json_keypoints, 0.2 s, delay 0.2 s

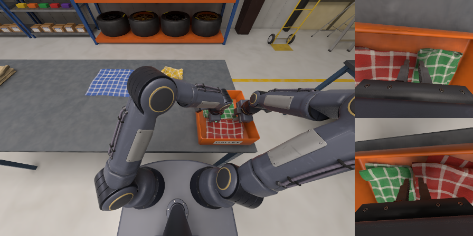R 410 -337 867, 24 4 -97, -97 0 -24, 19. L 410 -192 868, 23 -6 -97, 97 0 23, 20. Base. Head 0 58. Camera 41 -2 1452, 53 0 -85, 0 -100 0
{"right": {"points": [381.4, -341.7, 983.5, 429.0, -336.6, 871.7, 390.7, -336.5, 862.3]}, "left": {"points": [382.3, -185.2, 984.5, 429.5, -192.1, 872.6, 390.6, -192.2, 863.4]}, "base": [0.0, 0.0, 0.000], "head": [-0.001, 1.011]}

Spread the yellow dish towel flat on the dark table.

{"right": {"points": [378.9, -342.0, 1010.6, 413.4, -336.6, 894.1, 374.3, -336.4, 889.2]}, "left": {"points": [380.3, -185.6, 1010.8, 414.4, -192.1, 894.2, 374.7, -192.3, 889.4]}, "base": [0.0, 0.1, 0.000]}
